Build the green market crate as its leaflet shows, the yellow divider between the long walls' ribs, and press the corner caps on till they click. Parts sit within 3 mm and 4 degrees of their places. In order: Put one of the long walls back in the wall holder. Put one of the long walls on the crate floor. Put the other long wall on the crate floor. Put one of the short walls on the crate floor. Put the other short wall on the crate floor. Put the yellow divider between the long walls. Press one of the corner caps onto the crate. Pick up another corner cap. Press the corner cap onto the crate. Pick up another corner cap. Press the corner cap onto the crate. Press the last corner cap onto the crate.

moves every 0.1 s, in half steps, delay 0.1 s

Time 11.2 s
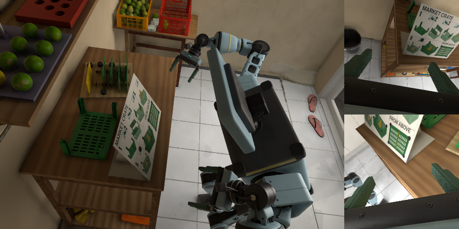C550 R533739513454563437419500559110e637710539 L541704344429561536529479593110e584718263

B490458530
B491458530
B491459530
B490459530
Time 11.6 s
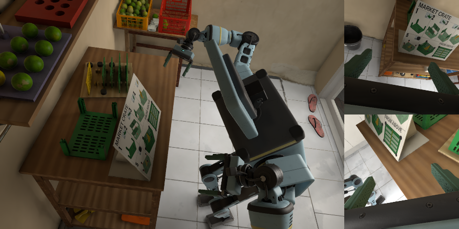C550 R526740523460563433414500551110e626710558 L549704355426561529521479596110e599718278

B490459529
B490460529
B491460529
B491461529
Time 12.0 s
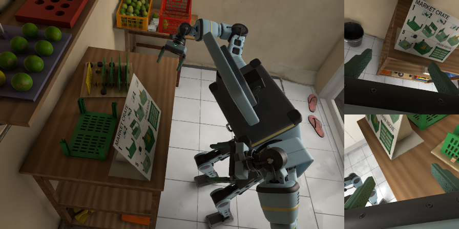C550 R516739532467563430409500542110e611710579 L556704368424561522511479597110e615718298

B491461528
B491462527
B491463527
B491464526
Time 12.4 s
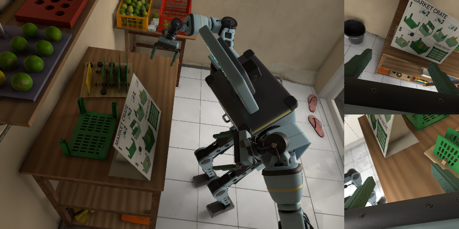C550 R509740539472563427406500535110e601710591 L560704378423561516504479598110e623718310

B491464526
B492466525
B492467524
B492468523
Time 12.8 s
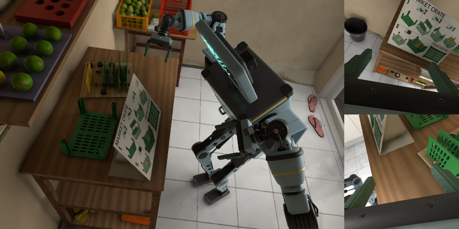C550 R499740545479563425404500527110e585710607 L565704389421561510496479598110e634718330

B493470522
B493471521
B493473520
B494474519
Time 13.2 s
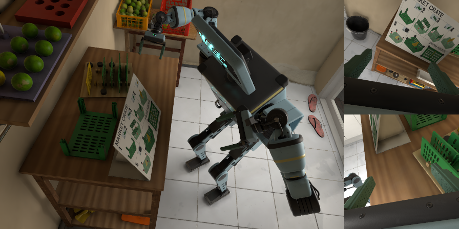C550 R492740550484563424402500521110e574710617 L567704398421561504489479597110e640718343

B494475517
B494477516
B495479515
B495481514
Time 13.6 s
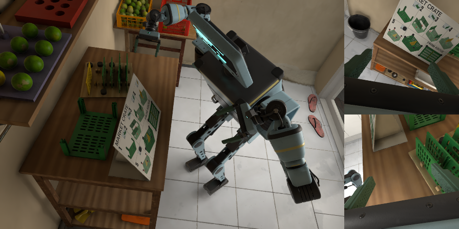C550 R486740553487563423401500517110e567710623 L568704405421561501485479597110e643718352

B495482513
B496484512
B497486511
B497488509
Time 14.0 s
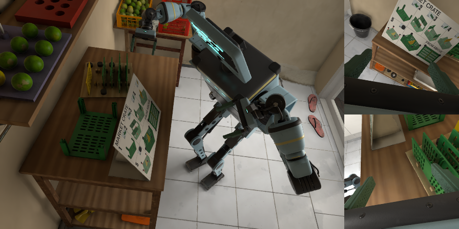C550 R482740555490563423401500513110e559710628 L569704410421561498481479596110e646718361

B497490507
B498492506
B498493505
B499495503
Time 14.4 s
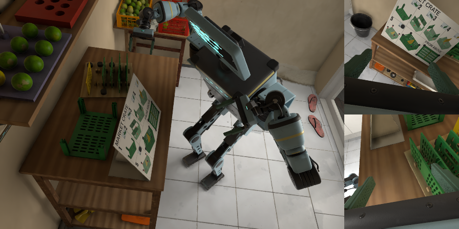C550 R479739556492563423401500511110e554710632 L570704414421561496479479596110e648718366

B499497502
hold
hold
hold
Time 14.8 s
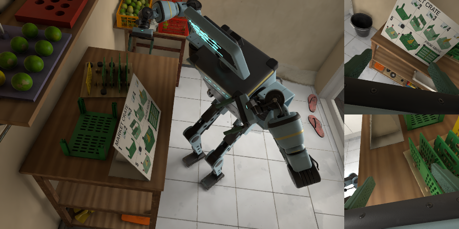C550 R479739556492563423401500510110e553710632 L570704414421561496479479596110e648718367

hold
hold
R500498500 L500498500
R500488500e503474499 L502488501e493492500
R500472500e504448498 L502472501e488480500
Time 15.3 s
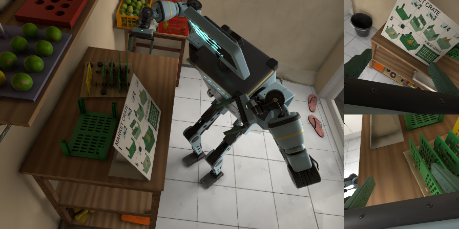C550 R479739556492563423401500510110e553710632 L570704414421561496479479596110e648718367

R502458501499500502500e504438498 L502456501499500502500e483470501
R502448501e504438500 L502448501e483460501
R499448502e502440501 L499448502e492456502
R499452502e499444502 L500452500e498458503
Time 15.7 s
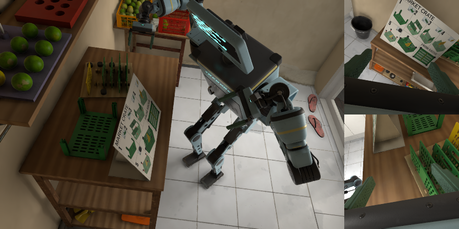C550 R479729557491562422401499510110e554698632 L570694414421561496479480596110e645712367

R500454500e499448502 L500456500e500460504
R500458500e501450503 L500458500e504460505
R500460500e501452503 L500460500e504462505
R500462500e500454504 L500462500e504464505
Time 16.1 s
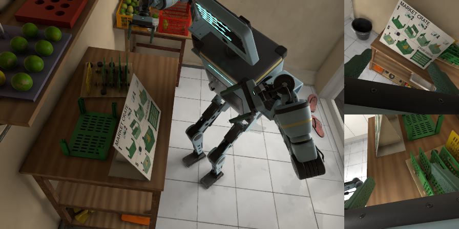C550 R479720557492562422401499510110e554686632 L570684414421561496479480596110e645703368

R500462500e498452503 L500462500e506464506
R498468499e497450505 L498466499e510466507
R498480499e494454506 L498482499e516476508
R500494500501500498500e494470501 L498496499501500498500
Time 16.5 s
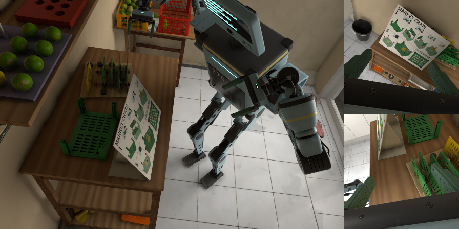C550 R479712556492562422401499510110e553676633 L570677414421561496479480596110e646695369

R500502500 L498504499
hold
R500496500
hold
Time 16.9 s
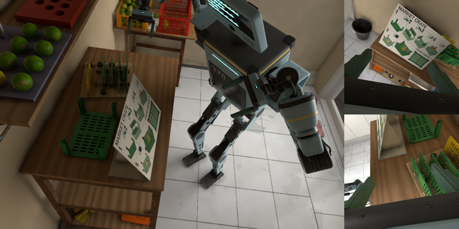C550 R479712556492563423401500510110e552672633 L570677414421561496479479596110e647694370

R497504501500500500460
R485526505502494501460
R469552511502490501460
R454574516500486500460
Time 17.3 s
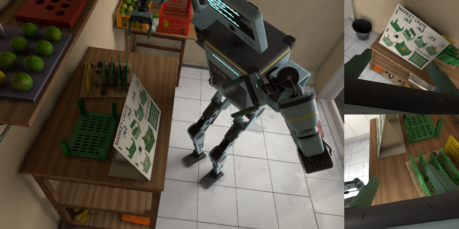C550 R477716557494563423400500507086e550673633 L570677414421561496479479596110e647694370

R446588517500482500460
R443594518500482500460
R446590517502482501472
R457574515503486499500
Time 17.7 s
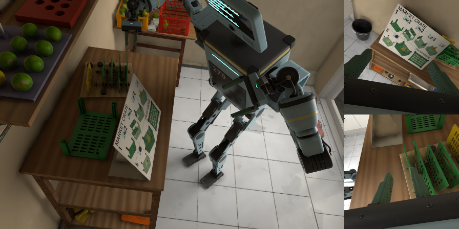C550 R465735561504562422400500495028e535680631 L570677414421561496479479596110e647694370

R469552511503490499500
R485526505
hold
R502500501
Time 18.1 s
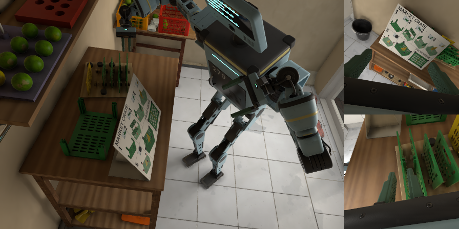C550 R459744563509563423401500488022e525686627 L570677414421561496479479596110e647694370

hold
R499502497
R501512484
R503524469
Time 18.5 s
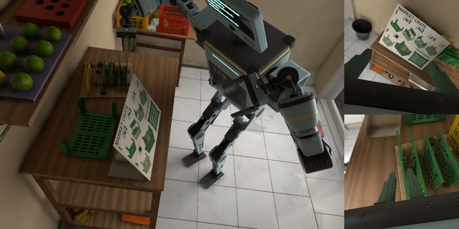C550 R459744562509563423401500489022e525685627 L570677414421561496479479596110e647694370

R505534456498500499500
R504540453
R502544463
R502542475500502500500
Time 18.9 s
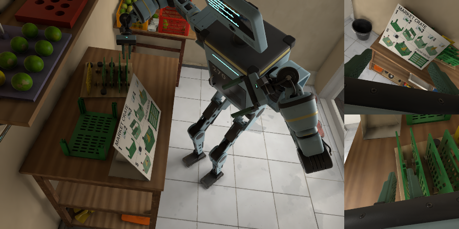C550 R461752553509563423401501489022e521687625 L570677414421561496479479596110e647694370

R501538487
R502530497
R500516500
hold
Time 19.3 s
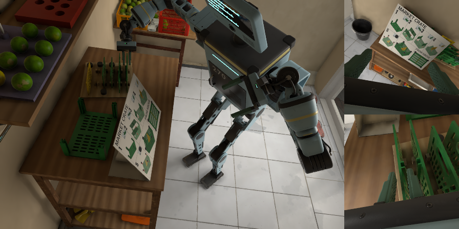C550 R461760551509563422401501490022e518689623 L570677414421561496479479596110e647694370

R500500500
R500500500500500500478
hold
hold
hold
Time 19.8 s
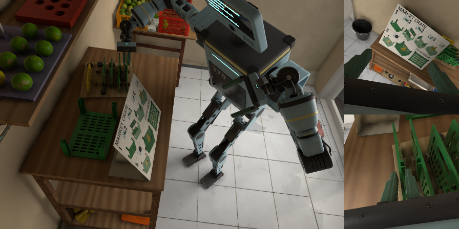C550 R461760551509563422401501490005e518689623 L570677414421561496479479596110e647694370

hold
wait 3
R500472500
R500442500
R500416500
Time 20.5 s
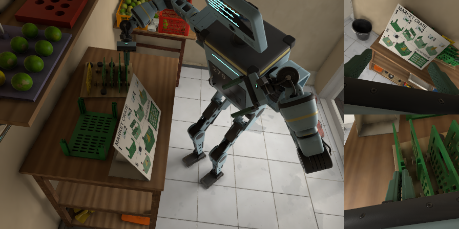C550 R461756551509563423401501490004e519688624 L570677414421561496479479596110e647694370

R500400500e525490513
R500392500
R499394494498500499500
R498412470498502499500
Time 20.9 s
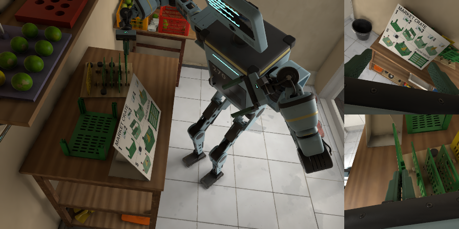C550 R461735551508563423401500490004e524685627 L570677414421561496479479596110e647694370

R495432442
R493466415500504500500
R490492398
R489502391499504502500
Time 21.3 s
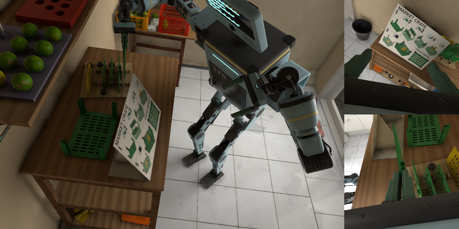C550 R460724537507563423400501492004e517687623 L570677414421561496479479596110e647694370

R491504392499506502500
R493504393500506500500
R491504392500506500500
R489504391499506502500
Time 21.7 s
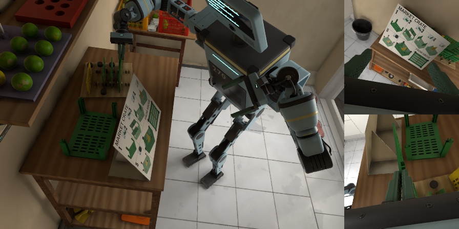C550 R458724514504563423400501495004e505693613 L570677414421561496479479596110e647694370

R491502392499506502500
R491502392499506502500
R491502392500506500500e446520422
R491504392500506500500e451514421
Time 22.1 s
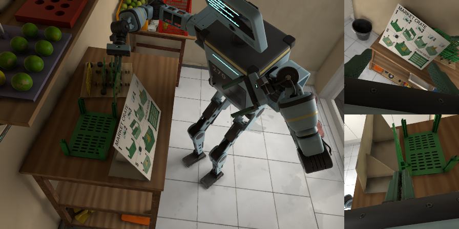C550 R457725493501563423400500499004e495699602 L570677414421561496479479596110e647694370

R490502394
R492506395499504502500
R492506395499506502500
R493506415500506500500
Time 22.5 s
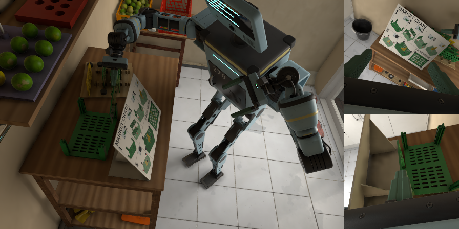C550 R455726470498563422400500502000e485702583 L570677414421561496479479596110e647694370

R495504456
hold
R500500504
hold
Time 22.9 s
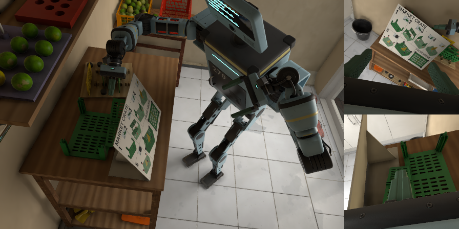C550 R454727458497563422400501505000e482703573 L570677414421561496479479596110e647694370

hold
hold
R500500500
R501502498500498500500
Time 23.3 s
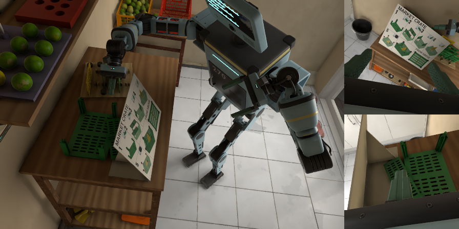C550 R454727459496563422400500505000e482703573 L570677414421561496479479596110e647694370

R500514488499492497500
R501530477500482496540
R499546464503474492540
R502558456503468492540
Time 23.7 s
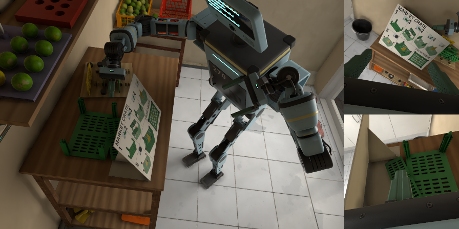C550 R454731455505563423400503496005e481707566 L570677414421561496479479596110e647694370

R507570452503468492540
R513578454504472493540
R519584460505478496540
R520586465504484500540
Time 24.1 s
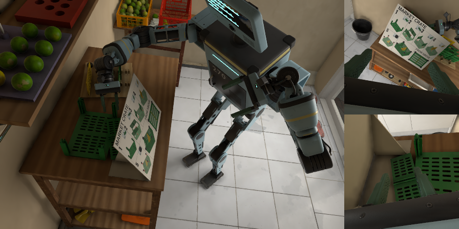C550 R456746445526564428404509474062e482715550 L570677414421561496479479596110e647694370

R523584472505492503540
R524580477507496504500
R521568482505498503500
R516552486505500503500
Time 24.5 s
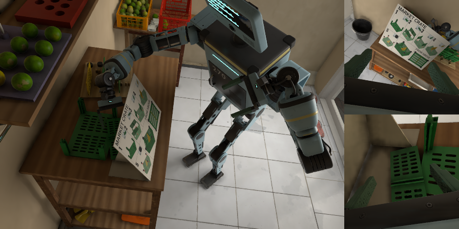C550 R461762440529567432406509468109e484720544 L570677414421561496479479596110e647694370

R509528494
hold
hold
R500500500
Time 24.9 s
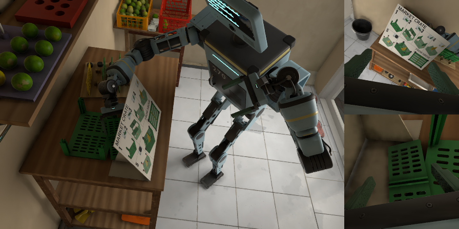C550 R463769438528569433405508468109e485722542 L570677414421561496479479596110e647694370

R500502500
R500514500504500505500
R498526499506500509500
R499534497509500513500
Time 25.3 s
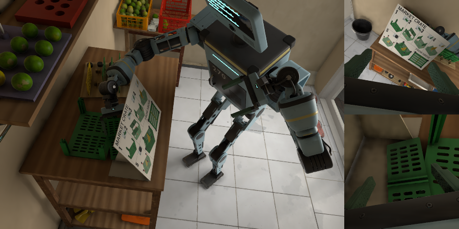C550 R463771439527571434405506469109e485722542 L570677414421561496479479596110e647694370

R498536499510502514500
R498532499510502511500
R498530499508500510500
R500526500507500507500
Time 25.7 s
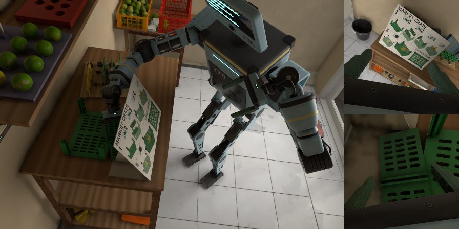C550 R463779438520577439405500470109e486723540 L570677414421561496479479596110e647694370

R500520500507500504500
R499512502
hold
hold
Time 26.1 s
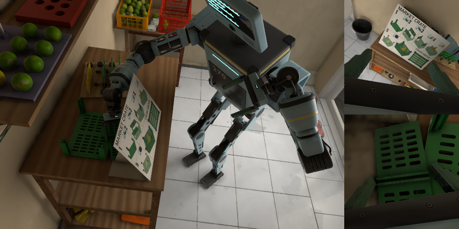C550 R463782438518579442405499469109e486724538 L570677414421561496479479596110e647694370

R500500500500500500460
R500500500500500500460
R500500500500500500460
R500500500500500500490
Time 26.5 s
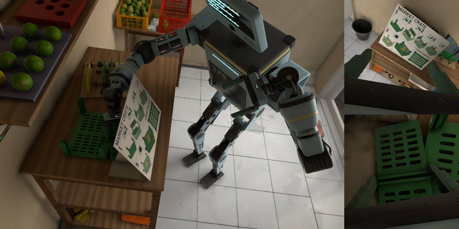C550 R463782438518579442405499469100e486723538 L570677414421561496479479596110e647694370

R500500500500500500490
R500500500500500500490
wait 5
R499492497497500498500
R499486497494500494500
R499480497493500493500
R500478500493500493500
R498472499490500489500
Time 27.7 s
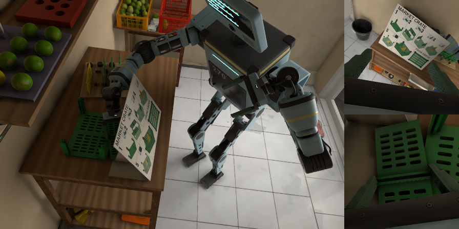C550 R463780438520577439405501469100e486724539 L570677414421561496479479596110e647694370

R497466498491502485500
R495462497489502484500
R495456497489500484500
R497446498493500486500
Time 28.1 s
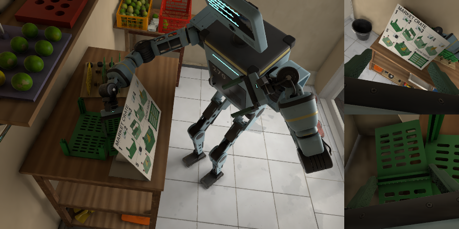C550 R462773437527570434405508470100e486723539 L570677414421561496479479596110e647694370

R496432495496500488500
R496424495499500490500
R498424496503500492500
R498424499503500495500
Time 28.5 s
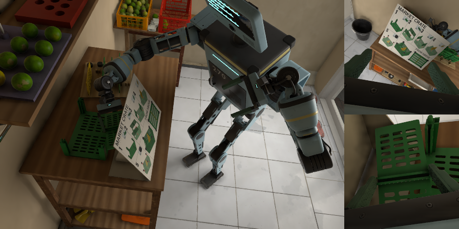C550 R461757437534565432406517470100e484717538 L570677414421561496479479596110e647694370

R494426501503500495500
R479440522505500496500
R462458547506500499500
R448478573505498503500
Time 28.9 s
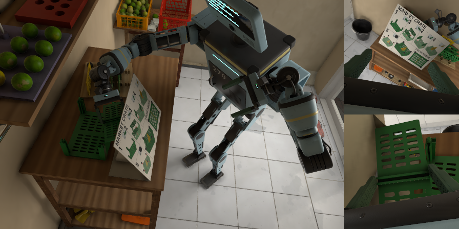C550 R459744438536566434407520470100e483711538 L570677414421561496479479596110e647694370

R444494587506498506500e491478544
R452502600507498507500
R469502606506498506500
R488506611505500508500
